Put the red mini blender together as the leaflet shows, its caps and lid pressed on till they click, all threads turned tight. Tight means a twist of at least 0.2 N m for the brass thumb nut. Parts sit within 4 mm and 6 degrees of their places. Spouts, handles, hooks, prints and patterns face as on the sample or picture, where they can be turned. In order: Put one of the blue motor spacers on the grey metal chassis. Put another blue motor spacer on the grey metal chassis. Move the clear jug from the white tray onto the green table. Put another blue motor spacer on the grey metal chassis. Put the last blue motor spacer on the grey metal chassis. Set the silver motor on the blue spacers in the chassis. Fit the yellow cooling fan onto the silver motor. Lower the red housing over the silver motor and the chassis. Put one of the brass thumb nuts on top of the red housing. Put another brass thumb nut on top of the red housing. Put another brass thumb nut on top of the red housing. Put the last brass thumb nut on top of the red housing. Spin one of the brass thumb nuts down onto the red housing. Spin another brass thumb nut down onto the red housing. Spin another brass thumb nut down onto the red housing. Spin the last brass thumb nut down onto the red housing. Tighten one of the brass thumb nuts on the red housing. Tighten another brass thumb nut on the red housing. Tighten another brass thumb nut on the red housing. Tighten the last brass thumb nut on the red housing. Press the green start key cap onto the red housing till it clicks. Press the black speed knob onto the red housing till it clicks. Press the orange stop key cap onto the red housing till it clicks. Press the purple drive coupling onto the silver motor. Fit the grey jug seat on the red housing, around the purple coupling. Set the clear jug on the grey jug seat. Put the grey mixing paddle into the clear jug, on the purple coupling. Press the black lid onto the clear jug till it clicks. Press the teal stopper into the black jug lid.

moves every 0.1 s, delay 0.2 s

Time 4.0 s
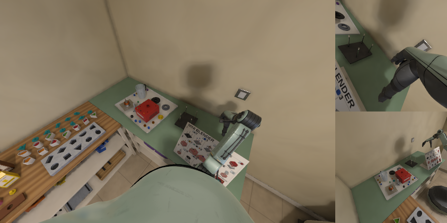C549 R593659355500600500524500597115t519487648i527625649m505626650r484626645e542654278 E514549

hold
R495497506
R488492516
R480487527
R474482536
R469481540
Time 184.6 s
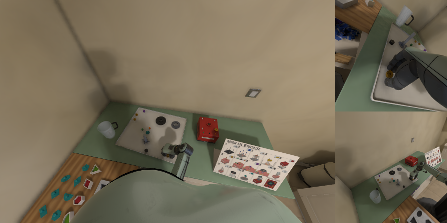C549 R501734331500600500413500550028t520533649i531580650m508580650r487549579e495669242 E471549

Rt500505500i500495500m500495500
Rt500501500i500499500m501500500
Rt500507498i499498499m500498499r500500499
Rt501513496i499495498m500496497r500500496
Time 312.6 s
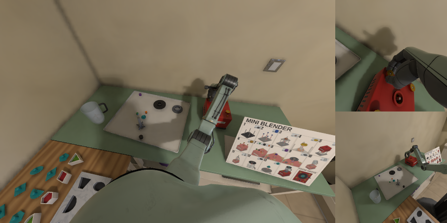C549 R580644405499600501523500597015t520540648i531574650m508574650r486551568e539628310 E471549

R500499499499500500500
hold
R499499499500510500500
R499499500500526500500
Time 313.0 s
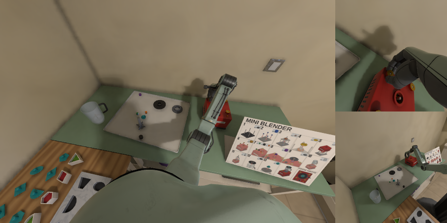C549 R580644405500600500524500597015t520540647i531574650m508574650r486551568e538628310 E471549

R499499500499536500500
R498499500499539500500
R499499500500529499500
R499499500500513499500
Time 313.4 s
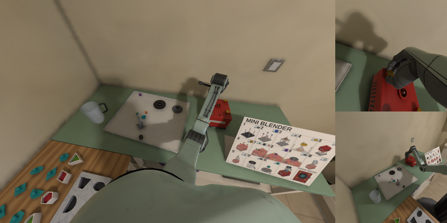C549 R580644405499600500560500580015t520540648i531574650m508574650r486551568e533630312 E471549

hold
hold
hold
hold
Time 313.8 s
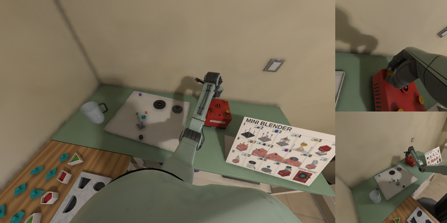C549 R580644405500600501574499567015t520540648i531574650m508574650r486551568e529630314 E471549

R499498499
Rt502530488
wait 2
R499498499500516501500
R499498499499533501500
R498498500499539500500
R498498500500537499500
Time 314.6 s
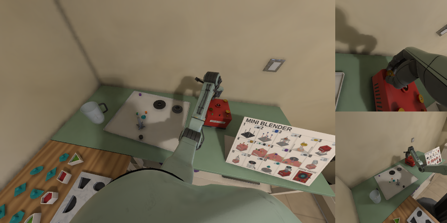C549 R580644405500600500580500560015t519540648i531574650m508574650r486551568e528629315 E471549

R499498499500523499500
R499498499
hold
hold
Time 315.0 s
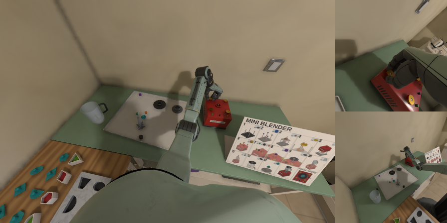C549 R580644405500600500599500516015t519540648i531574650m508574650r486551568e524622322 E471549

R499498499500515501500
R499498499500529501500
R499498500499530500500
R499498500499526500500
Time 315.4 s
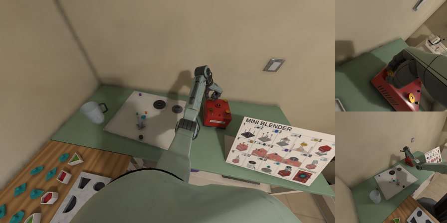C549 R580644406500600500600500506015t519540648i531574650m508574650r486551568e523619324 E471549

R499498499500523500500
R499498499500514500500
R499498499500505500500
hold
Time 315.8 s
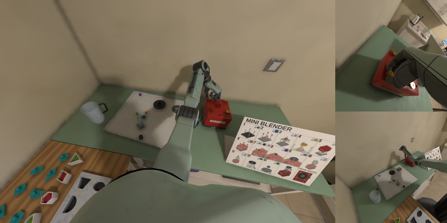C549 R580644406500600500594500466015t519540648i531574649m508574650r486551568e524604332 E471549

hold
Rt502517494i498491497m500491496
Rt500502500i500499500m500499500
Rt500499500i500501500m500501500
hold
Rt500500499i500500499m500500499
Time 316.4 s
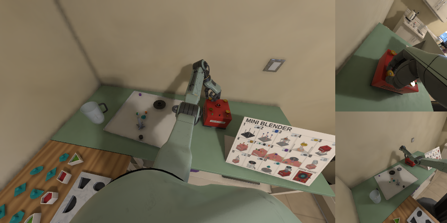C549 R580644406500600500592500462017t519539648i532574650m508575650r486551568e524602333 E471549

Rt500499499i499500499m500500499
Rt500496500i499503500m500504500
Rt500494501i499505500m500506500r500498505
Ri499505500m500504500r500497508
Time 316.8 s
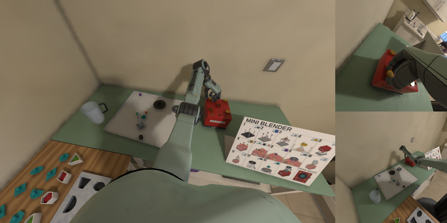C549 R580643406500600500592500462021t519537647i532577649m508577650r486551568e524602333 E471549

Rr500497508
R500497500i500500501r500499506
R500492500i500499500r500500504
R500490500500496500500i500498500
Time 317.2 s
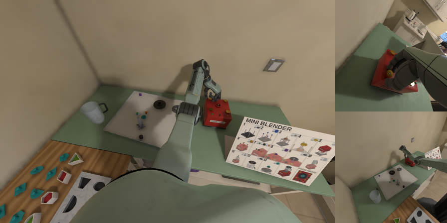C549 R580643406500600500592500462031t519532648i530582650m508581650r486548576e524602333 E471549

R500494499500487500500t501500500r500500502
R500499498500480500500
R500500499500475500500
R499500499500471500500
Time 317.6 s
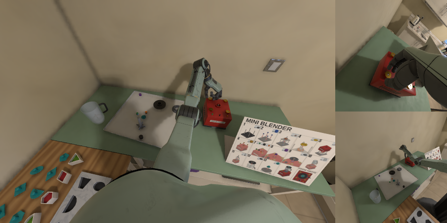C549 R580640406500600500598500479031t519531648i531580650m508581650r486548580e524609330 E471549

R499500499500468500500
R500500499500468500500
R501500499500468500500
R500501499501468501500
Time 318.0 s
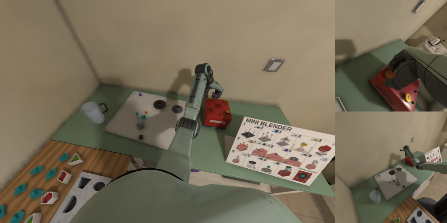C549 R580640405500600499598500519030t520531648i531580650m508581650r486548580e524619324 E471549

R501501499501468501500
R501500499500468500500
R500500499500468500500
R500500500500469501500
